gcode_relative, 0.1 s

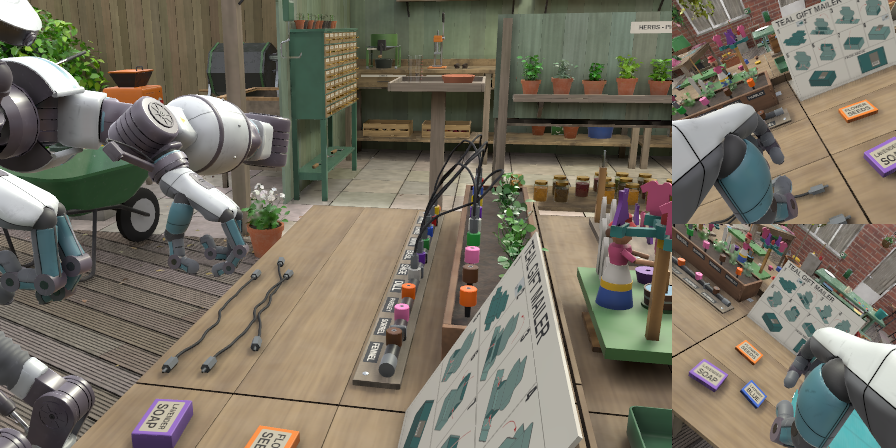R 598 -498 236, 0 0 -100, 98 17 0, 9, tips 24 37 133, 26 79 135, 9 54 93. L 627 -139 137, 1 -23 -97, -100 -6 0, 9, tips 24 -37 133, 26 -79 135, 9 -55 93. Base. Camera 1051 -1026 499, -23 93 -28, 97 23 -1

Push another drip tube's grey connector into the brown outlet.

T1 G91 G1 X0.0 Y0.0 Z0.0 A0.0 B0.0 C0.0 S9.9
T2 G91 G1 X0.8 Y2.0 Z-19.3 A0.1 B0.1 C0.3 S9.1
